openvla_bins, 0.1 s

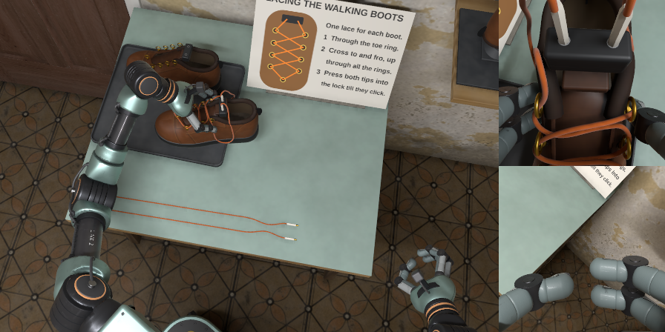R 364 197 1134, -2 -53 85, 77 -55 -33, 12, tips 0 -15 129, 12 14 131, -12 14 131. L -98 -138 1378, 64 27 72, 1 93 -36, 65, tips 0 43 145, 12 -39 146, -12 -39 147. Base. Camera 2144, 1 -36 -93

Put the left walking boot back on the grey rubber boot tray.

128 128 128 128 128 128 23 128 128 128 128 128 128 128 128 128 110 125 131 128 131 136 102 128 128 128 128 128 128 128 128 128 128 128 128
